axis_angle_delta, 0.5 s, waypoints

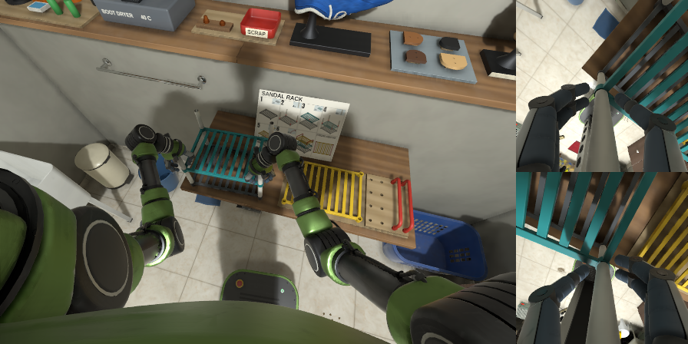R 509 64 182, 4 2 -100, 44 -90 0, 36, tips 0 -27 145, 12 26 147, -12 26 147. L 531 398 183, 4 1 -100, 52 -86 1, 36, tips 0 27 145, 12 -26 146, -12 -26 146. Base. Camera 95 10 985, 49 7 -87, 15 -99 0

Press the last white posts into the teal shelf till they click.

right position: -0.3 -0.2 -2.4; rotation: -0.72 0.69 -0.07 0.3; gripper: 3.6; thumb: 0.0 0.0 0.0; index: 0.0 0.0 0.1; middle: 0.0 0.1 0.0
left position: -0.3 -0.2 -2.3; rotation: -0.33 0.93 0.13 0.4; gripper: 3.6; thumb: 0.0 0.0 0.0; index: 0.0 0.0 0.0; middle: 0.0 0.0 0.0
base: 0.0 0.0 0.0
